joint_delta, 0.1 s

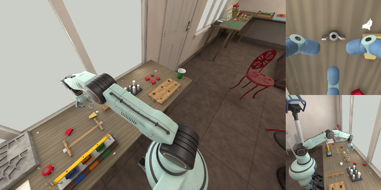R joints -13 61 49 -2 63 -136, 653 157 66, 1 0 -100, -86 50 -1, 40, tips 0 -28 133, 24 14 133, -25 14 132. Torso joints 298. Base. Camera 23 155 725, 44 -45 -78, -72 -70 0

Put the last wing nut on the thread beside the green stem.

R501523491500485501499t500500500i500500500m500500500
